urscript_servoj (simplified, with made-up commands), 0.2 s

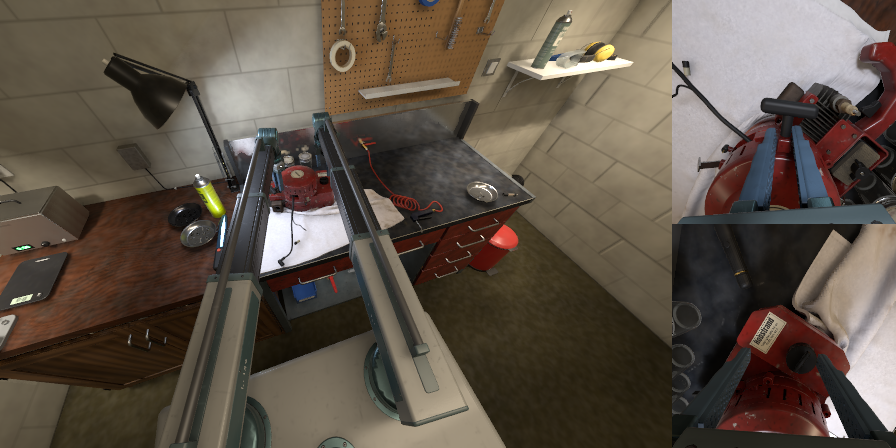R joints 6 236 236 0 -89 -111, 924 -261 159, 2 -1 -100, -97 -26 -1, 80. L joints -15 220 221 -1 -91 -44, 862 -35 159, -2 3 -100, 85 52 0, 18. Torso joints 809. Camera 36 -23 854, 60 -20 -77, -32 -95 0
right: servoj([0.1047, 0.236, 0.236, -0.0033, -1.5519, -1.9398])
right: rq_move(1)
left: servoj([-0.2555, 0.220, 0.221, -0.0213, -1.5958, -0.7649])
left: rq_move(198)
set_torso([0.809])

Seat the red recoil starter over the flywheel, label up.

left: servoj([-0.2622, 0.219, 0.220, -0.0180, -1.5727, -0.7446])
left: rq_move(254)
